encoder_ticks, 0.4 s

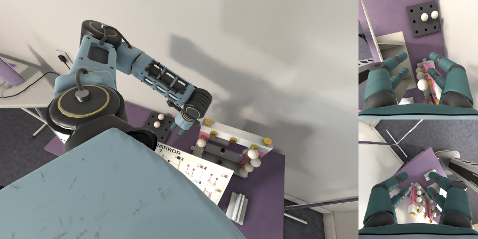R joints 68 58 -64 106 -99 101 51, 463 -260 1183, 0 0 -100, -100 9 0, 39, tips 18 -27 131, 19 28 131, -19 27 131, -19 -27 131. L joints 80 74 -112 133 58 -88 -97, 311 324 1050, -3 33 -94, 96 29 7, 42, tips 19 29 131, 19 -29 131, -19 -29 131, -19 29 131. Torso joints 916. Base. Head 52 56. Camera 96 57 1604, 34 44 -83, 79 -61 0
2824,2703,1324,3258,923,3193,2623,39,18,-27,131,19,28,131,-19,27,131,-19,-27,131,2958,2887,775,3560,2711,1050,944,42,19,29,131,19,-29,131,-19,-29,131,-19,29,131,916,0,0,2048,2641,2686

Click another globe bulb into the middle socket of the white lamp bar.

2825,2702,1323,3257,922,3194,2623,39,18,-28,131,19,27,131,-19,28,131,-19,-28,131,2858,2966,755,3365,2621,1299,1112,42,19,29,131,19,-29,131,-19,-29,131,-19,29,131,916,0,0,2048,2639,2685
